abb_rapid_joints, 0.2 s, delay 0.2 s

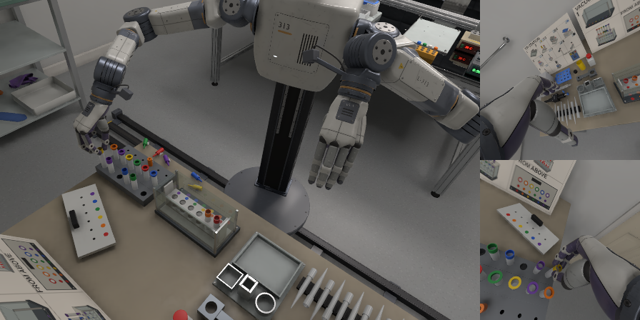R joints 29 70 -33 102 52 -59 52, 564 -430 900, 6 16 -98, 93 -36 0, 7, tips 15 35 124, 24 56 125, 6 58 125, -9 41 57, -21 40 52. L joints 87 43 -61 109 63 -98 57, 565 174 1131, 0 0 -100, -100 0 0, 96, tips 15 12 123, 21 -106 124, 4 -106 125, -13 -107 122, -28 -104 102. Torso joints 689. Camera 1085 157 1593, -68 -20 -71, -37 92 9
T_ROB_R: MoveAbsJ [29.1,70.2,-32.8,102.0,51.7,-59.1,52.0], vmax, fine, tool0;
T_ROB_R: g_MoveTo 7.3;
T_ROB_R: Set_thumb [15.0,34.7,124.0];
T_ROB_R: Set_index [24.1,55.8,125.0];
T_ROB_R: Set_middle [6.1,58.3,125.0];
T_ROB_R: Set_ring [-9.5,40.9,57.1];
T_ROB_R: Set_little [-21.2,40.3,52.3];
T_ROB_L: MoveAbsJ [86.6,43.3,-61.1,109.2,62.8,-97.7,56.7], vmax, fine, tool0;
T_ROB_L: g_MoveTo 96.0;
T_ROB_L: Set_thumb [15.1,12.0,123.1];
T_ROB_L: Set_index [21.1,-105.7,124.2];
T_ROB_L: Set_middle [4.0,-106.2,125.3];
T_ROB_L: Set_ring [-12.5,-106.9,121.5];
T_ROB_L: Set_little [-28.1,-104.4,102.2];
Set_torso [688.9];

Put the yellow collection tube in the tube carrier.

T_ROB_R: MoveAbsJ [39.7,67.0,-31.2,107.6,51.7,-75.7,56.8], vmax, fine, tool0;
T_ROB_R: g_MoveTo 0.0;
T_ROB_R: Set_thumb [16.0,45.7,120.8];
T_ROB_R: Set_index [22.8,50.4,123.1];
T_ROB_R: Set_middle [6.0,52.4,122.9];
T_ROB_R: Set_ring [-10.0,41.6,56.3];
T_ROB_R: Set_little [-21.0,40.8,51.6];
T_ROB_L: MoveAbsJ [86.6,43.3,-61.1,109.2,62.8,-97.6,56.6], vmax, fine, tool0;
